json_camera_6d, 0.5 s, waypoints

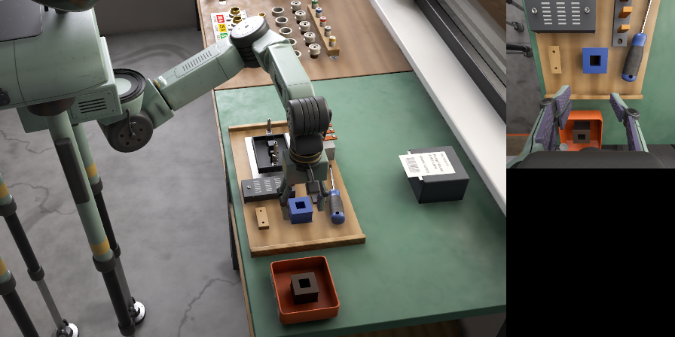R 107 81 1227, 2 73 69, 99 -12 9, 66. Base. Camera 1012, -1 -72 -69
{"arm": {"position": [0.107, 0.081, 1.227], "rotation": [-0.142, -0.678, 0.721, 0.990, -0.115, 0.087], "gripper": 0.066}, "base": [0.000, 0.000, 0.000]}

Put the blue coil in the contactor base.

{"arm": {"position": [0.108, 0.034, 1.263], "rotation": [-0.144, -0.683, 0.716, 0.989, -0.113, 0.091], "gripper": 0.066}, "base": [0.000, 0.000, 0.000]}
